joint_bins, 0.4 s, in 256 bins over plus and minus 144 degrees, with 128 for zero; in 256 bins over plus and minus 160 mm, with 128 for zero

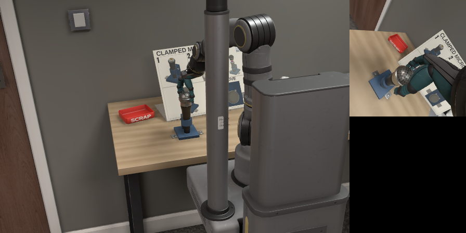R joints 30 -4 42 121 13 26 -15, 458 113 158, -1 0 -100, 95 31 -1, 61, tips 12 2 105, 17 76 105, 4 76 105. Torso joints 481. Base. Camera -868 413 706, 89 -17 -42, -21 -98 -5

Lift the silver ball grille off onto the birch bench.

163 119 168 123 110 139 178 194 128 128 128 128 128 128 128 128 128 128 128 128 128
